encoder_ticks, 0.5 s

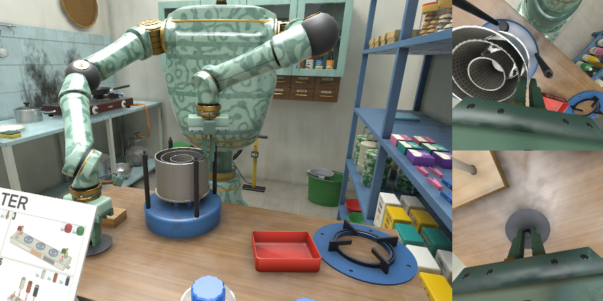R joints 70 25 -113 56 -108 61 -146, 503 -247 23, 0 -2 -100, 24 97 -2, 14. L joints 92 11 -115 113 102 -80 142, 310 14 198, 0 0 -100, -26 97 0, 8. Torso joints 455. Base. Camera 1066 169 463, -94 -13 -30, -14 99 2
2839,2336,767,2688,816,2744,384,14,3100,2173,739,3338,3206,1141,3668,8,455,0,0,2048

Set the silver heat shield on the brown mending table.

2838,2335,767,2686,816,2744,384,28,3094,2172,737,3335,3199,1143,3667,0,455,0,0,2048
